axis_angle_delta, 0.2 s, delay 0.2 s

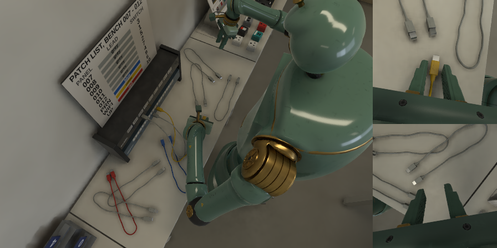R 406 -337 175, 17 18 -97, 71 -71 -1, 33. L 323 -2 28, 10 -69 -72, -99 -14 0, 25. Base. Camera 165 437 998, 21 -35 -91, -88 -47 -2

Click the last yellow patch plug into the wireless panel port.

right position: 0.0 0.0 0.0
left position: 0.0 -0.3 -1.0; rotation: 0.25 0.38 0.89 0.1
